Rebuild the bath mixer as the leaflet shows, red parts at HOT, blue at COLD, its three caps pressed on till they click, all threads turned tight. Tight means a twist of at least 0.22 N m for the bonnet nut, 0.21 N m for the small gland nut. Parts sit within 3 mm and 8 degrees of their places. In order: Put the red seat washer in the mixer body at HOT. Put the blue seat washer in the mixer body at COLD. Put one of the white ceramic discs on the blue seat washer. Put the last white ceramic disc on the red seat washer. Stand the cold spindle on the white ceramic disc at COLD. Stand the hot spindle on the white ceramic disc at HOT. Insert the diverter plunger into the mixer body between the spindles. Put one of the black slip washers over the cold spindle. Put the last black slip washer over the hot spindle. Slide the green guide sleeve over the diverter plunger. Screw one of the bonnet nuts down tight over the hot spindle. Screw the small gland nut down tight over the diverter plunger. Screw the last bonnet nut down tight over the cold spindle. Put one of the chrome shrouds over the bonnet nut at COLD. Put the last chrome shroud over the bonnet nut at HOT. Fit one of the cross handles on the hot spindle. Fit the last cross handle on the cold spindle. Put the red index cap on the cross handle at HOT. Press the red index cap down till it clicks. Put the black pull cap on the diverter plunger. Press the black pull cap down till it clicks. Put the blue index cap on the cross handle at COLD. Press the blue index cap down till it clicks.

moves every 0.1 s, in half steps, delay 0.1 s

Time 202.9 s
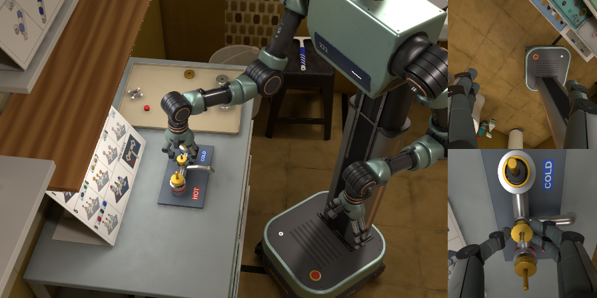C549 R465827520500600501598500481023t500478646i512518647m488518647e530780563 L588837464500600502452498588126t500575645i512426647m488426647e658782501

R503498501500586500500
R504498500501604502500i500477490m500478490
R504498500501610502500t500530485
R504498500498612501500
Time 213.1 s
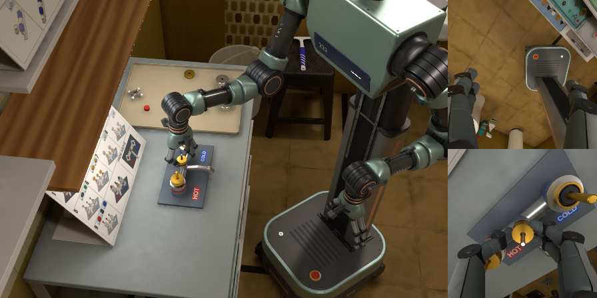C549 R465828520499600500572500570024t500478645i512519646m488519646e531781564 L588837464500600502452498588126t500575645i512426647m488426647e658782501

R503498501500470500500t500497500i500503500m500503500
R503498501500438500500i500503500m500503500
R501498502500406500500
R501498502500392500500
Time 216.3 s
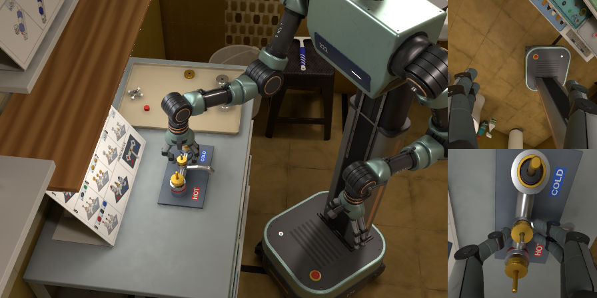C549 R465828520500600500600500506032t500475645i512524647m488524646e531781564 L588837464500600502452498588126t500575645i512426647m488426647e658782501

hold
R503498501500502500500t500502500i500495500
R503498501500504500500t500499500i500495500m500495500
R503498501500510500500t500507498i500496499m500496499
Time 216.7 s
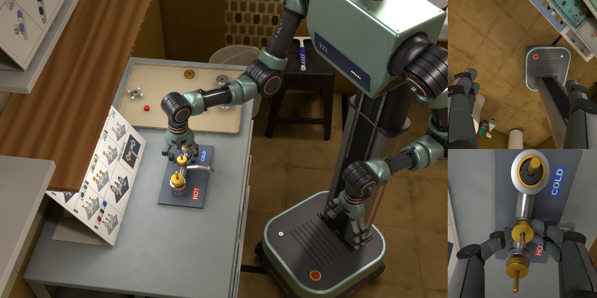C549 R465828520500600501600500504026t500477646i512520647m488520647e531781564 L588837464500600502452498588126t500575645i512426647m488426647e658782501

R503498501500522500500t500519493i500488496m500488496
R501498502500554500500t500530487i500481492m500481492
R501498502500584500500t500531485i500479491m500479491
R503498501500598500500i500478490m500478490
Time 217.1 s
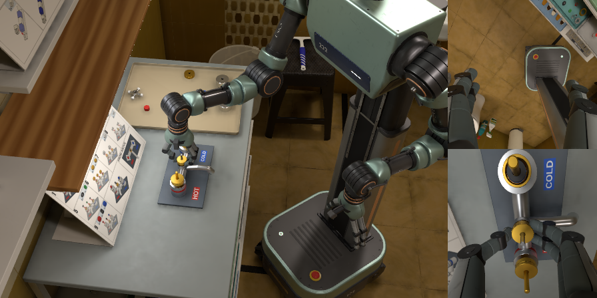C549 R465828520500600501597500475022t500479645i512518646m488518646e530781564 L588837464500600502452498588126t500575645i512426647m488426647e658782501

R504496500500600500500
R504496500500604500500m500478491
R503496501500604500500
R503496501501602502500
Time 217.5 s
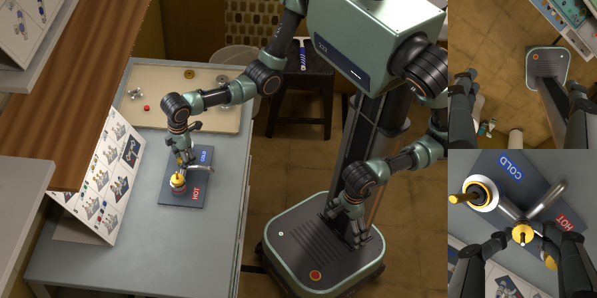C549 R465828520501600501545500411021t500479645i512518646m488518646e530781564 L588837464500600502452498588126t500575645i512426647m488426647e658782501

R502496499501602502500
R502496499498604501500
R502496499498600501500
R502498499500600500500
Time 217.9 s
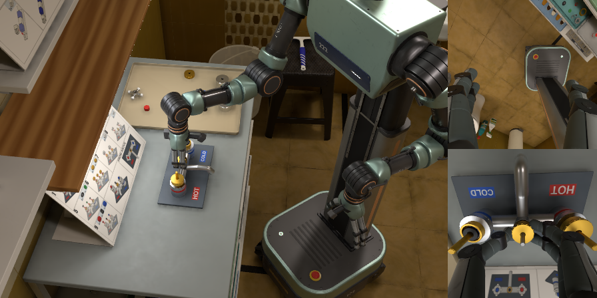C549 R465828520501600500479500402021t500479645i512518646m488518646e530781564 L588837464500600502452498588126t500575645i512426647m488426647e658782501

R502498499500602500500
R502496499500604500500
R502496499500600500500
R500496500500602500500
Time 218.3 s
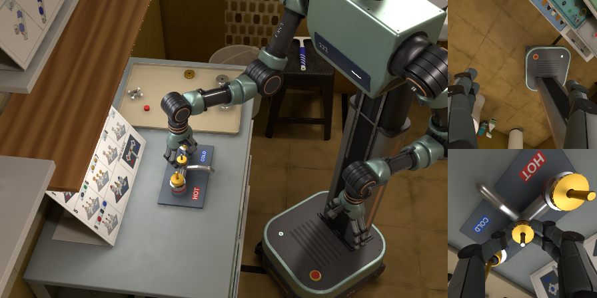C549 R465829520501600500413501451021t500479645i512518646m488518646e530781564 L588837464500600502452498588126t500575645i512426647m488426647e658782501

R500496500500602500500
R500498500501602502500
R501498502501604502500
R501496502498602501500
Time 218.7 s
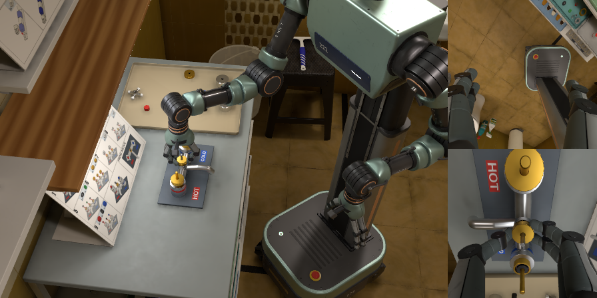C549 R465829520500600500401500516021t500479645i512518646m488518646e530781564 L588837464500600502452498588126t500575645i512426647m488426647e658782501

R501498502498598501500
R501498502500578500500
R501496502500556500500
R501496502500546500500
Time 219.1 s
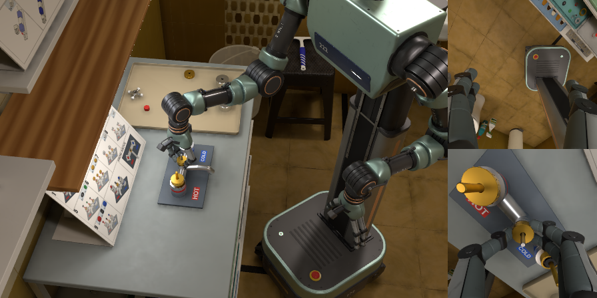C549 R465829520500600500430500572021t500479645i512518646m488518646e531781564 L588837463500600502452498588126t500575645i512426647m488426647e658782501

R501496502500546500500
R501496502500544500500
R501496502500544500500
R501496502500544500500
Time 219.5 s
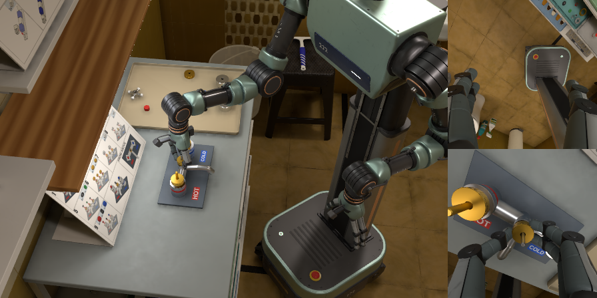C549 R465829520500600500462500592021t500479645i512518646m488518646e531781564 L588837463500600502452498588126t500575645i512426647m488426647e658782501

R501496502500544500500
R501496502500546500500
R501496502500544500500
R501496502501532502500
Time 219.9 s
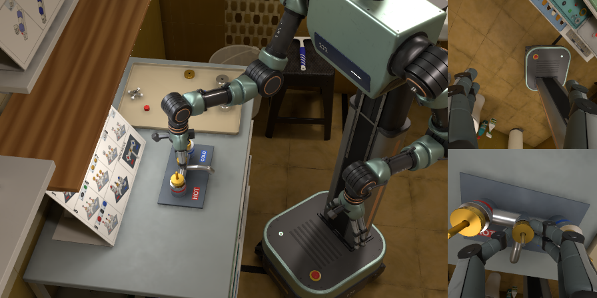C549 R465829520500600500493500600022t500479645i512518646m488518646e531781564 L588837463500600502452498588126t500575645i512426647m488426647e658782501

R501496504501520502500
R503498503500516500500
R505498502500516500500i500480492m500476490
R505496502498516501500
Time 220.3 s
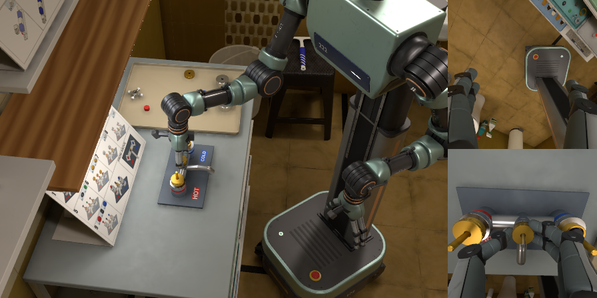C549 R465829520500600500505500600021t500480645i512517646m488519647e531781564 L588837463500600502452498588126t500575645i512426647m488426647e658782501

R505496502498516501500
R505496502499516498500
R503498501500496500500
hold
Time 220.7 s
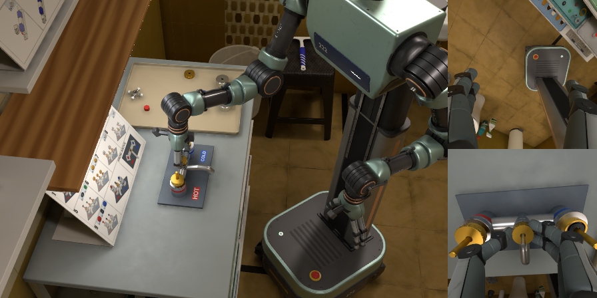C549 R465829520500600500512500599021t500480645i512517646m488519647e531781564 L588837464500600502452498588126t500575645i512426647m488426647e658782501

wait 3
Rt500520492i500487495m500484494
Rt500505499i500497499m500496499
Rt500499500i500501500m500501500
Rt500498500i500502500m500502500
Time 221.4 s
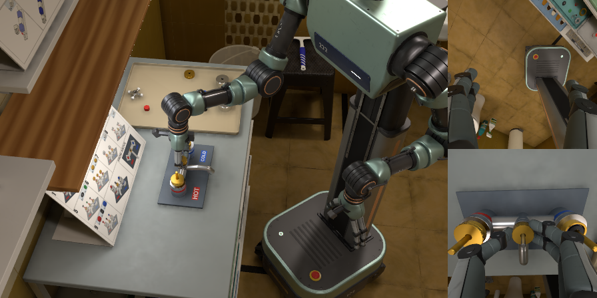C549 R465829520499600500511500599023t500479646i512518646m488520647e531781564 L588837464500600502452498588126t500575645i512426647m488426647e658782501

Rt500497500i500503500m500503500
R503498501t500496500i500505500m500505500
Rt500496500i500506500m500504500
Rt500498500
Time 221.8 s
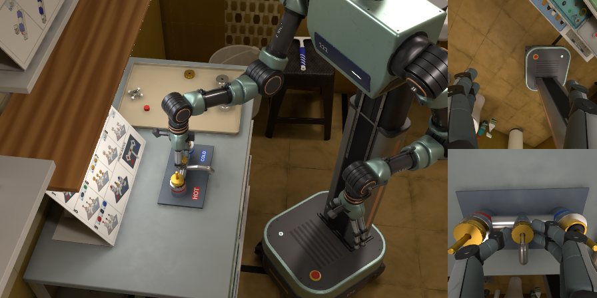C549 R465829520499600500511500599032t500474646i512522646m488524647e531781564 L588837464500600502452498588126t500575645i512426647m488426647e658782501

hold
Ri500501500
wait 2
R501482502t500496500i500504500m500504500
R500466504500498500500
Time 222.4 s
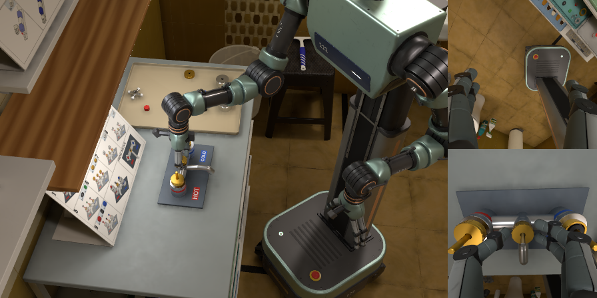C549 R465829520499600500511500599036t500473646i512526646m488526647e531781564 L588837464500600502452498588126t500575645i512426647m488426647e658782501

R494446513500490500500
R487438527499482498500i500502500
R474448555499472498500
R464466585499464498500
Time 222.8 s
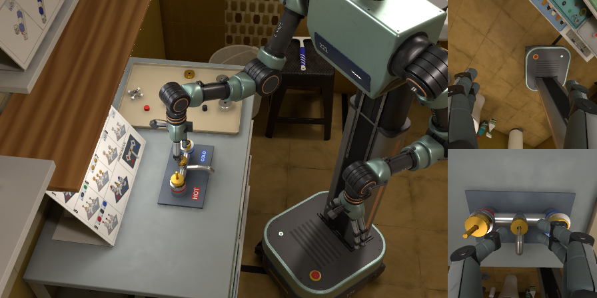C549 R463818523499600500504500600043t500469646i512529647m488530647e528780565 L588837463500600502452498588126t500575645i512426647m488426647e658782501

R465486602500462500500
R473502605500462500500
R481514606500462500500
R488520606500462500500
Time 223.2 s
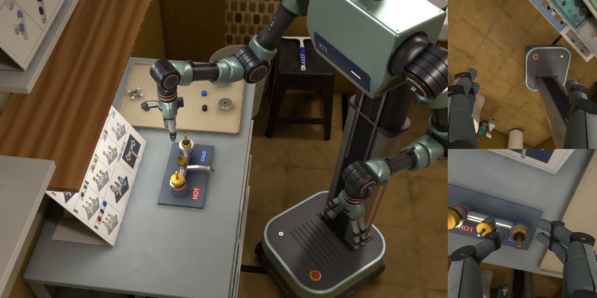C549 R455815545500600499473501596044t500469646i512530647m488530647e520780588 L588837464500600502452498588126t500575645i512426647m488426647e658782501

R496526605500464500500
R502532604500464500500
R512536601500462500500
R517540599500462500500
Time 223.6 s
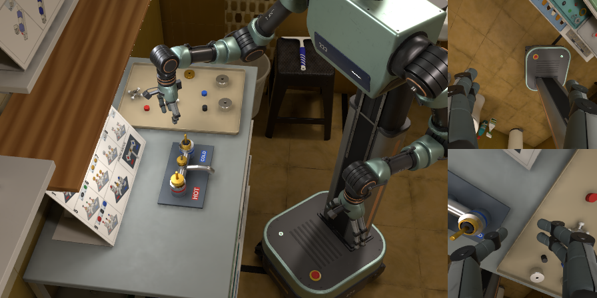C549 R454821565500600499450501587044t500469646i512530647m488530647e520778607 L588837464500600502452498588126t500575645i512426647m488426647e658782501

R519540581500464500500
R518538562500464500500
R515532539500468500500
R510526520500476500500
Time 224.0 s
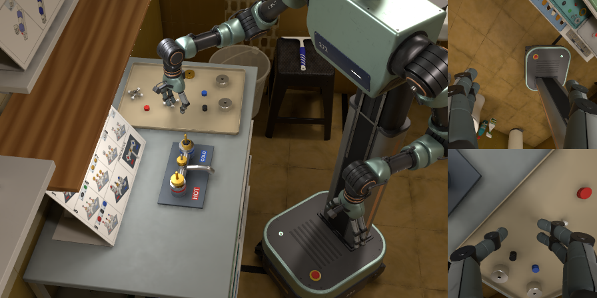C549 R458830583500600499428501569044t500469646i512530647m488530647e525773625 L588837464500600502452498588126t500575645i512426647m488426647e658782501

R505514507501488502500
R503504501503496501500
hold
R502498499500500500500
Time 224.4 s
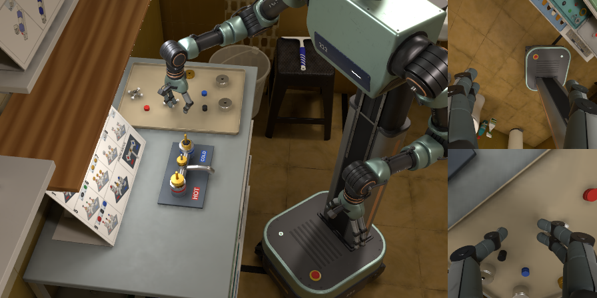C549 R459834586500600500420500560044t500469646i512530647m488530647e526773627 L588837464500600502452498588126t500575645i512426647m488426647e658782501

R504498500 B499499500
B494494500
B483485500
B471474500
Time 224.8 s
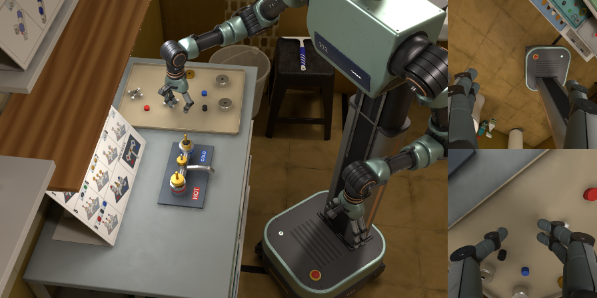C549 R459834587500600500420500560044t500469646i512530647m488530647e527773629 L588837464500600502452498588126t500575645i512426647m488426647e658782502

B463466500
B460463500
B461464500
B466469500
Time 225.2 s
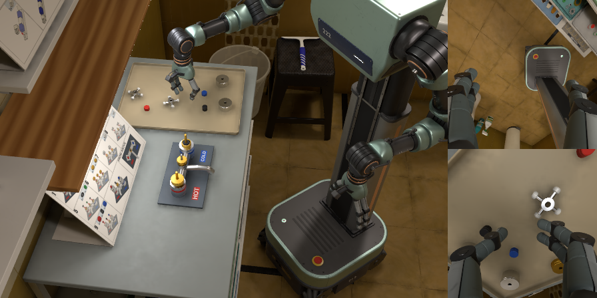C549 R466834610500600500420500560044t500469646i512530647m488530647e534773653 L595837487500600502452498588126t500575645i512426647m488426647e665782526

B475478500
B488489500
hold
hold
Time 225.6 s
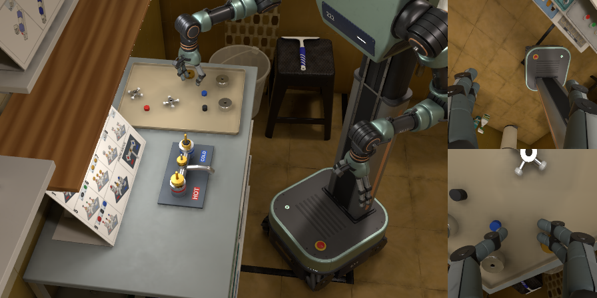C549 R469834622500600499420500560044t500469646i512530647m488530647e536773662 L598836500499600501452499588126t500575645i512426647m488426647e667782535

R497500493
hold
hold
hold
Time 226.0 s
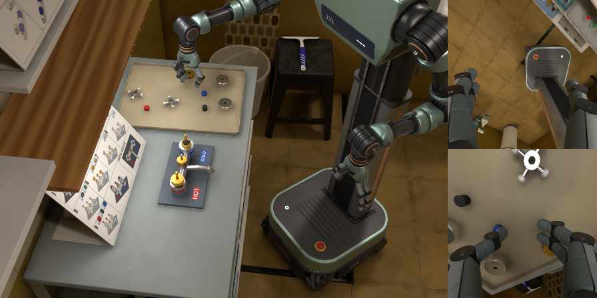C549 R468834620500600500420500560044t500469646i512530647m488530647e536773661 L597837497500600502452498588126t500575645i512426647m488426647e667782535

hold
hold
hold
hold
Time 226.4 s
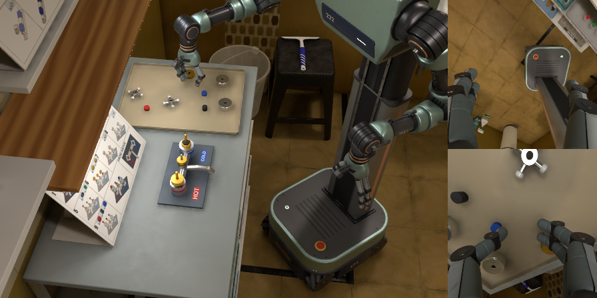C549 R468834621500600500420500560044t500469646i512530647m488530647e536773662 L597837498500600502452498588126t500575645i512426647m488426647e667782535

E509499
E532496
E559494
E573493
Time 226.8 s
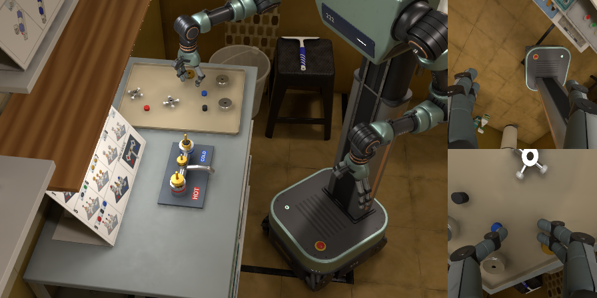C549 R468834621500600500420500560044t500469646i512530647m488530647e536773662 L597837498500600502452498588126t500575645i512426647m488426647e667782535

E565494
hold
hold
hold
